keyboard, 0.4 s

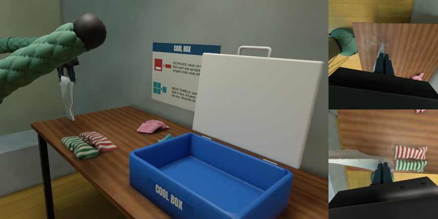R -490 215 1327, 13 98 13, 84 -4 -54, 3. L -625 253 1509, 4 100 3, 87 -5 49, 3. Camera 525, 1 27 96, 100 -3 0

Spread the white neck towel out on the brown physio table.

R> a2 r2 s17 k1 e13 j2 x3 L> a15 r31 s23 i2 q8 l3 x2
